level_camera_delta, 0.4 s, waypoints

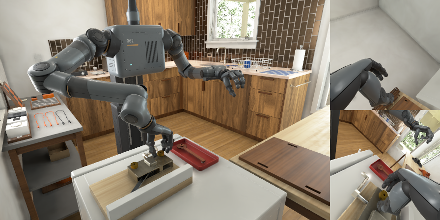R -35 399 663, 2 100 -2, 75 0 66, 36, tips 17 21 123, 26 73 125, 6 73 125, -13 40 66. L 311 227 874, 16 65 -75, -13 76 63, 48, tips 17 -15 124, 26 -79 125, 6 -79 125, -13 -40 66. Camera 482, -1 33 94, 100 4 0

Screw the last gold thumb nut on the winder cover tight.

R502502500500396502500t500500500i500500500m500500500r500500500 L500500500501501500500t500500500i500500500m500500500r500500499
